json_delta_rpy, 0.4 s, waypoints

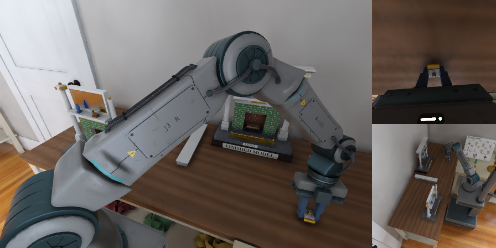R 403 -469 20, -21 -2 -98, 8 -100 0, 27. Base. Camera -16 -258 525, 79 33 -52, 37 -93 -2

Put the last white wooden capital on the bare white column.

{"arm": {"position": {"x": 5.9, "y": 60.1, "z": 49.0}, "rotation": {"roll": -0.1, "pitch": 0.2, "yaw": 9.0}, "grip": 0.16}}
